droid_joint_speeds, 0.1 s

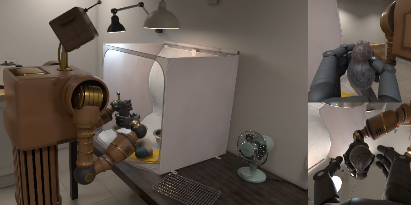R joints -11 6 132 -91 74 24, 394 -26 264, 22 98 2, -97 22 -13, 86, tips 0 -53 145, 23 51 147, 0 51 147, -23 51 147. L joints 7 -5 113 106 -97 23, 396 -3 317, -25 -93 26, -96 22 -16, 20, tips 0 20 144, 23 -18 146, 0 -18 146, -23 -19 146. Torso joints 714. Camera -424 -1406 816, 57 77 -28, 81 -58 6

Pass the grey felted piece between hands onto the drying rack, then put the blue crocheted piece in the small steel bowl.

[0.03, -0.44, -0.03, -0.32, 0.29, -0.04, 0.32, 0.000, 0.000, 0.000, 0.000, 0.000, 0.000, 0.000, 0.000, 0.000, 0.000, 0.000, 0.000, 0.00, -0.02, 0.00, -0.02, -0.01, 0.01, 0.96, 0.000, 0.000, 0.000, 0.000, 0.000, 0.000, 0.000, 0.000, 0.000, 0.000, 0.000, 0.000, 0.000]
